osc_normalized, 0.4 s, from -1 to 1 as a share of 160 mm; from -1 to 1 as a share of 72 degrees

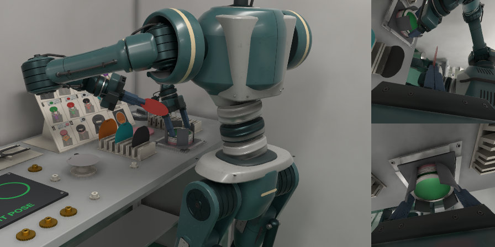R 389 -104 55, -37 -14 -92, 35 -94 0, 98. L 359 88 190, -49 -80 -36, -42 -15 89, 0. Base. Camera -782 848 533, 74 -61 -29, -63 -77 4

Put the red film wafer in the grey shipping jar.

[-0.001, 0.000, 0.004, 0.000, 0.000, 0.000, -1.00, 0.000, 0.000, 0.000, 0.000, 0.000, 0.000, 1.00, 0.000, 0.000, 0.000]
